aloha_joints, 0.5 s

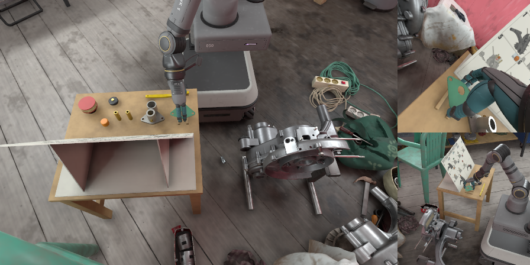R joints 2 33 -31 125 -72 -32 55, 444 -153 465, 0 0 -100, 100 1 0, 58, tips 13 3 105, 20 74 105, 5 73 105. Torso joints 179. Base. Camera 881 -108 1099, -48 1 -88, 4 100 -1
[0.027, 0.569, -0.544, 2.181, -1.248, -0.563, 0.957, 0.72, 0.013, 0.003, 0.105, 0.020, 0.074, 0.105, 0.005, 0.073, 0.105, 0.179, 0.000, 0.000, 0.000]

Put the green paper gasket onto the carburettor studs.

[0.024, 0.527, -0.551, 2.185, -1.317, -0.546, 1.014, 0.54, 0.013, 0.006, 0.105, 0.020, 0.073, 0.106, 0.005, 0.071, 0.105, 0.179, 0.000, 0.000, 0.000]
